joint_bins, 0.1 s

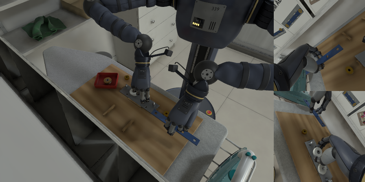R joints 86 49 -100 127 46 -62 65, 464 -103 937, 0 0 -100, 90 43 0, 33, tips 15 23 124, 24 71 125, 6 72 125, -10 42 56, -22 42 50. L joints 91 34 -97 109 53 -70 73, 557 68 974, 0 0 -100, -99 17 0, 20, tips 16 -29 124, 24 -64 125, 5 -64 125, -10 -43 56, -22 -42 51. Torso joints 701. Base. Camera 859 129 1536, -52 -36 -78, -52 85 -5

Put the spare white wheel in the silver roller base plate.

127 128 128 128 127 128 128 49 128 128 128 128 128 128 128 128 128 128 128 128 128 128 128 128 128 128 128 128 128 128 15 127 128 128 128 128 128 128 128 128 128 128 128 128 128 128 128 128 128 128
